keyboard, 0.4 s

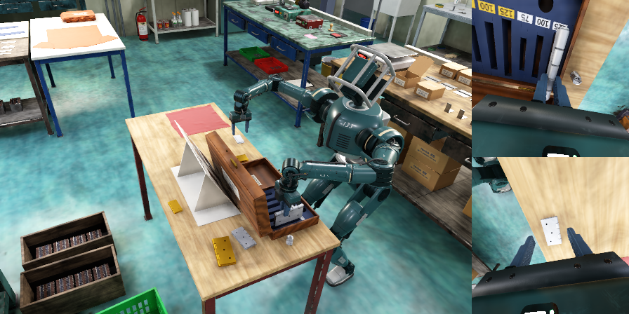R 45 1002 1629, 1 100 0, -94 1 -35, 65. L 211 964 984, 0 100 0, 42 0 -91, 14. Base. Camera 1066, 1 58 81, 100 -2 0

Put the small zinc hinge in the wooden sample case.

R> a1 f45 w1 e1 L> a4 f22 s1 x14
